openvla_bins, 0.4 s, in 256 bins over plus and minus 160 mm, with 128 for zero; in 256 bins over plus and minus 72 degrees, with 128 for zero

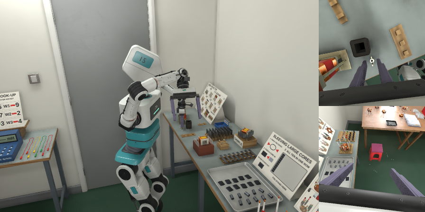R 153 63 1380, 10 95 -30, -99 8 -7, 128. L 201 167 2230, 5 92 38, -7 39 -92, 34. Base. Camera 1060, -5 -92 -38

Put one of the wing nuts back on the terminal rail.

128 128 128 128 128 128 255 130 149 136 128 128 128 68 128 128 128
